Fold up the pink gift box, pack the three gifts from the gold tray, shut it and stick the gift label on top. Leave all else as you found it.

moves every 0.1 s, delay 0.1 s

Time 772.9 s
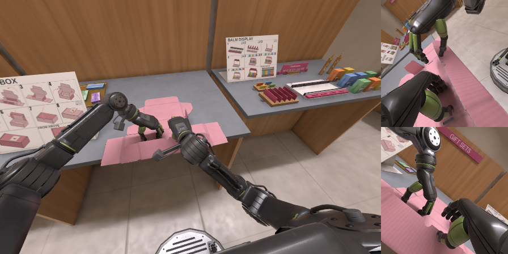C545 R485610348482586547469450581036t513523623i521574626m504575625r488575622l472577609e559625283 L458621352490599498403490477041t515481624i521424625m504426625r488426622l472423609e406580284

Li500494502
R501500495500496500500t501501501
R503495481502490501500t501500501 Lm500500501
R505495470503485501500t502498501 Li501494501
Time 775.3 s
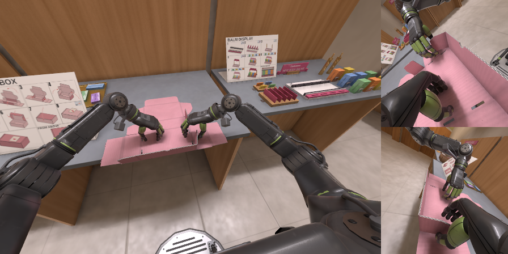C545 R502618350479597485402480510040t515519624i521574626m504575625r488575622l472577609e586595307 L458621352490599498403490477040t515481624i521426626m504425625r488426622l472423609e406580284

R480500491495482501500 Li500493501m500501500
R481500487494483501500
R483500481493486501500
R486500477494491500500 Li500493501
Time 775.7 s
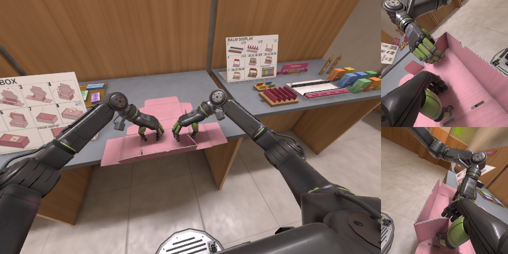C545 R494618343483594471403478487040t514520624i521574626m504575625r488575622l472577609e575595312 L459621352490599498403490477040t515481624i521426625m504425625r488426622l472423609e406580283

R491500478495496499500
R496500483496499499500t502501501
R499500491
hold
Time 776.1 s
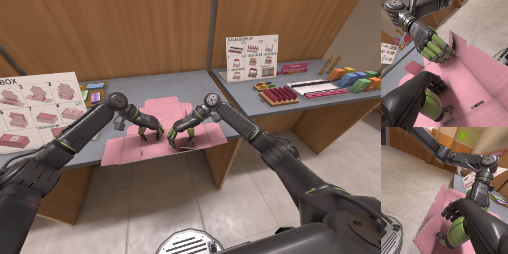C545 R492618336485593465404478484039t514520625i521574626m504575625r488575622l472577609e575597311 L458621352490599498403490477040t515481624i521426625m504425625r488426622l472423609e406580284

Rt502500500
Rt502499500
Rt503499500
hold
R500499499
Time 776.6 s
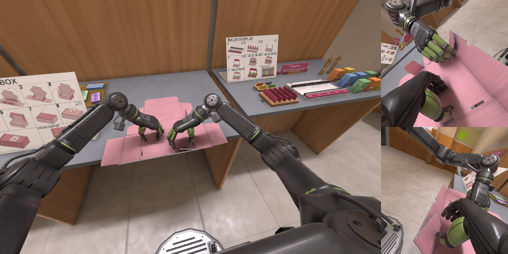C545 R492618336485593465404478485039t515520625i521574626m504575625r488575622l472577609e575597311 L459621352490599498403490477040t515481624i521426625m504425625r488426622l472423609e406580283

Lm501501500
R499499499t501499500 Li499493501
hold
hold
R506497512504501501500 Li500493502
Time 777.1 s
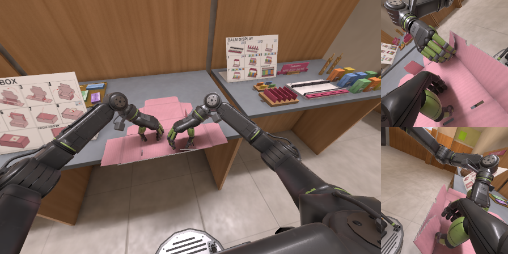C545 R492617336485593465404478485040t515519625i521574626m504575625r488575622l472577609e575597311 L459621352490599498403490477040t515481624i521425625m505426625r488426622l472423609e406581284

R514494525508502502500
R526487529511503503500 Lm499499500
R536480525512503504500t499500500
R544474515512504507500
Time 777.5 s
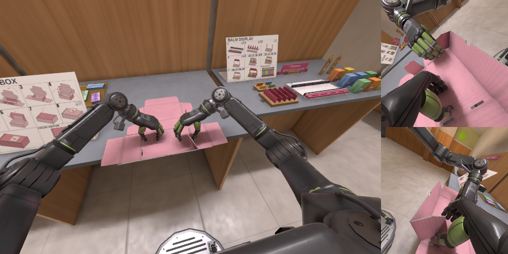C545 R502612348479596480404476485041t516519625i521574626m504575626r488575622l472577609e582593311 L459621352490599498403490477040t515481624i521426626m504426625r488426622l472423609e406580283

R547474505511505510500 Li500493501
R550483501508504511500
R553495503505503510500
R552507507502501508500
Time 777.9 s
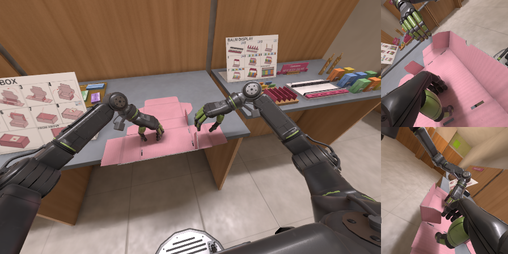C545 R526605351462592495408462487040t515519625i521574626m504575626r488575622l472577609e599593301 L458621352490599498403490477040t515481624i521426626m504425625r488426622l472423609e406581284

R551515509500500506500
R549520509499500506500
R545522509499500505500
R529528506499500504500e503503494 Li501492500
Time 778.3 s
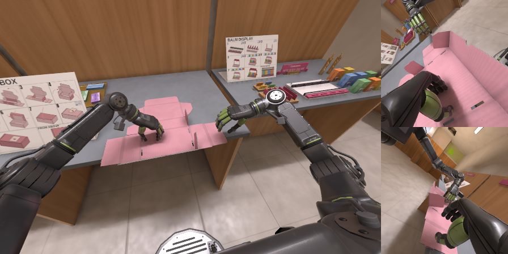C545 R546614354454588494412453488040t515519625i521574626m504575625r488575622l472577609e605593294 L458621352490599498403490477040t515481624i521426626m504425625r488426622l472423609e406581284

R511533502499500503500e498507496
R497533500499500502500
R489528498499499502500
R481515496
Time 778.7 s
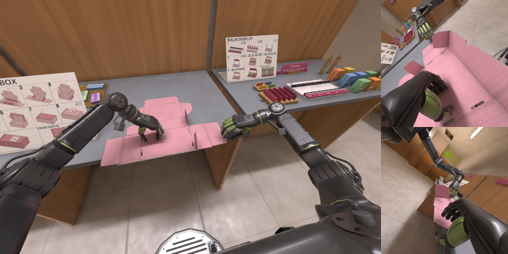C545 R546626354450586493415450488040t515519625i521574626m504575626r488575622l472577609e603598292 L458621352490599498403490477040t515481624i521426624m504425625r488426622l472423609e406581283

R475502494 Li500492502
R476490495501501498500
R480481497501500497500
R485469499501500495500 Lm500501501
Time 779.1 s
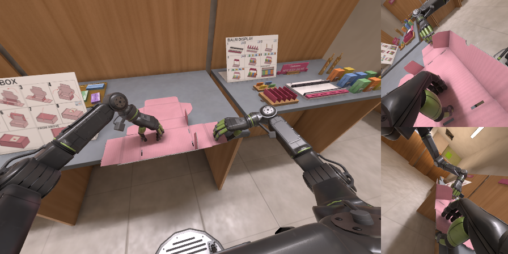C545 R536622352453588493413453487043t515516625i521574626m504575626r488575622l472577609e601599293 L458621352490599498403490477040t515481624i521426625m504425625r488426622l472423609e406581283

R486460500501500493500
R481457500501500492500t500504500
R476457500501500492500t499505500
R471462498501500492500t499504499e491482522
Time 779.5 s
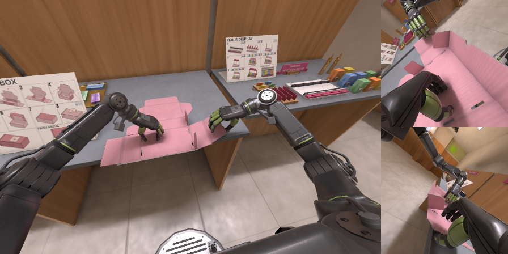C545 R528604352464593495408464486041t516518625i521574626m504575626r488575622l472577609e601593299 L458621352490599498403490477040t515481624i521426625m504426625r488426622l472423609e406581283

R466466497501500491500t499504499 Li501492502
R462471496501500492500t499503499
R459475495501500492500
R457483493501500492500 Li501491501
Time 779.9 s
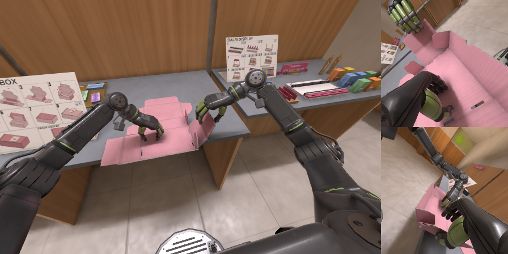C545 R513593350477597497404476486039t515520624i521574626m504575626r488575622l472577609e592586309 L458621352490599498403490477040t515481624i521426626m504426626r488426622l472423609e406580283

R456489491501500492500
R461494491501500493500
R471497493501500495500t499501500 Li500492501
R498499499500500500500
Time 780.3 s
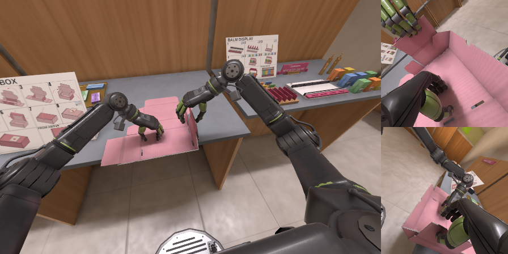C545 R499591347486599498402485486039t515520624i521574626m504575626r488575622l472577609e581583317 L458621352490599498403490477040t515481624i521425626m504426626r488426622l472423609e406580283

R525499506500500505500 Lm501500500
R543498511499501507500
R547495515499500506500
R536487524502499500500t500500501
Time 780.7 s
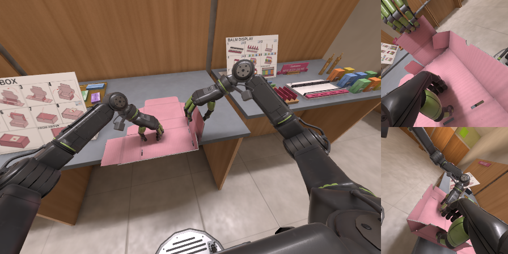C545 R516589353478597497404477486039t514521624i521574626m504575626r488575622l472577609e590583312 L458621352490599498403490477040t515481624i521426625m505426625r488426622l472423609e406580284

R518482533506499494500 Lm499499500
R494489538509499493500t501499500 Li500492501
R476500540512498495500 L496513497
R468510540512498496500 L496504497
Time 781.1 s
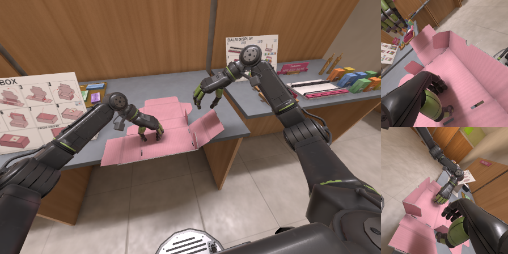C545 R515586368484598508403486482040t515520624i521574626m504575626r488575622l472577609e583576318 L458621352490599498403490477040t515481624i521425625m504425625r488426622l472423609e406580283

R467516539511498497500 L499494497e499492503
R468523533508498497500 L509489500
R471527526505498497500 L520487503i500501500
R477525519503498497500 L525491503i500506499
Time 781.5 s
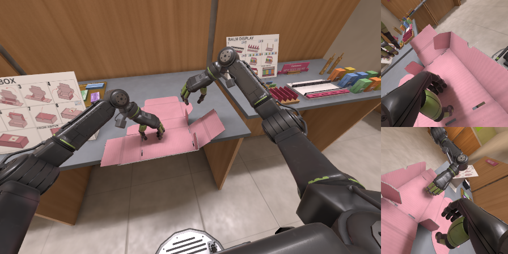C546 R502596382489598518403493477040t515520624i521574626m504575626r488575622l472577609e568573322 L462618351487599496403487477044t515481624i521419626m504425625r488426622l472423609e409577285

R483519513 L523495503i500507499
R490510506502500499500 L514497502
R496503501 L505498500
hold
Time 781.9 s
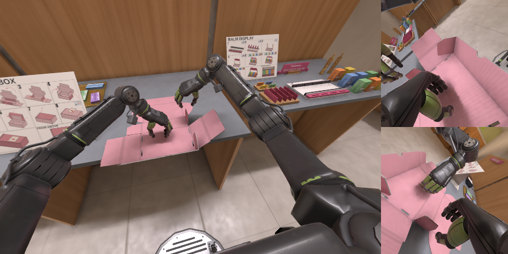C546 R497602386490598519403495476040t515520624i521574626m504575626r488575622l472577609e561573323 L469616353487599497404486477040t515481624i521426625m504425625r488426622l472423609e413577287

hold
hold
L500500499500501500500
R500499498
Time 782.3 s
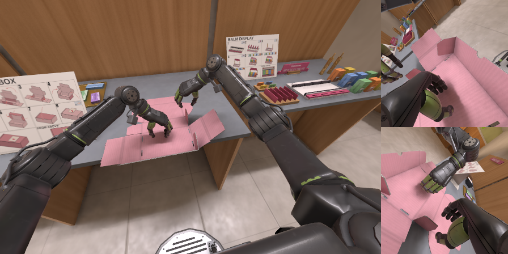C545 R497602386490598520403495476040t515520624i521574626m504575626r488575622l472577609e561573323 L468617353487599497403486478040t515481624i521426625m504425625r488426622l472423609e413577287

hold
hold
R500510498i500499500m500499500r500497500l500497500 L500506497501499500500
R501522498t500507499i500496499m500498499 L501513495
R501526499t500503500i500497500m500496500 L500515496
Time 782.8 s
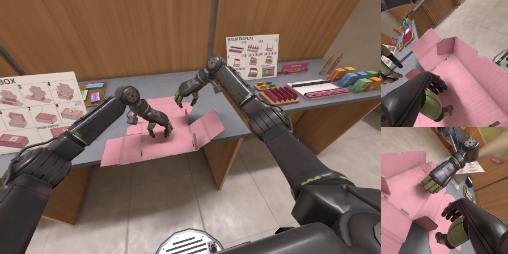C545 R497605386490598520403495476039t515520624i521574625m504574625r488573622l472575609e561575323 L469619352487599497404486477040t515481624i521426625m504425625r488426622l472423609e412579287

R501522499t501509498i500495499m500497499r500499500 L500512498
R500513499t500499500i500499500m500498500 L499513499
R500504499500499501500t500506499i500497499 L498517498i500498501
Rt499496501i500502500m500501500 L497517498i500496501
